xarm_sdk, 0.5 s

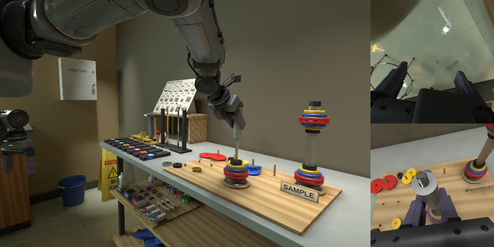R 327 -682 227, 56 -48 -67, -65 -76 1, 28. L 277 160 22, 0 0 -100, 0 -100 0, 94. Base. Camera -391 -611 309, 98 15 -12, 16 -99 1
right.set_servo_cartesian([327.4, -681.9, 227.5, 179.5, -47.8, -40.0])
right.set_gripper_position(250)
left.set_servo_cartesian([276.9, 160.4, 22.1, -179.9, 0.0, 0.0])
left.set_gripper_position(850)
base.move(0.0, 0.0, 0.0)

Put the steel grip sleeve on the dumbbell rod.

right.set_servo_cartesian([327.7, -682.6, 148.1, 179.7, -48.0, -40.0])
right.set_gripper_position(4)
left.set_servo_cartesian([277.6, 160.1, 22.2, -180.0, 0.0, 0.0])
base.move(-0.1, -0.1, 0.0)
